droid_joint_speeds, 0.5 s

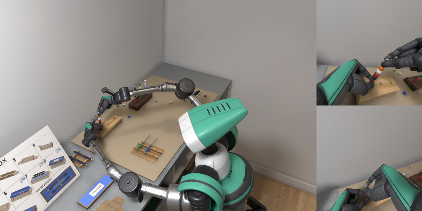R joints 142 26 -115 75 79 -63 112, 747 -116 170, 43 40 -81, 68 -73 0, 1, tips 14 35 124, 16 57 125, 6 44 65, -9 41 57, -21 40 52. L joints 99 8 -65 42 106 -43 28, 750 -103 78, -15 -86 -49, -98 18 0, 0, tips 16 -37 124, 16 -55 126, 6 -45 62, -10 -43 56, -22 -42 51. Torso joints 124. Base. Camera 10 905 1092, 29 -76 -58, -93 -36 1

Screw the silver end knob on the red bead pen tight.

[-0.01, -0.53, -0.12, -0.44, 0.02, -0.69, 0.76, 1.00, 0.000, 0.000, 0.000, 0.000, 0.000, 0.000, 0.000, 0.003, -0.007, -0.001, 0.004, -0.004, -0.001, 0.002, -0.002, 0.00, 0.00, 0.00, 0.01, 0.00, 0.00, 0.01, 1.00, 0.000, 0.000, 0.000, 0.000, 0.000, 0.000, 0.000, 0.000, 0.000, 0.000, 0.000, 0.000, 0.000, 0.000, 0.000, -0.001, 0.000, 0.000, 0.000]
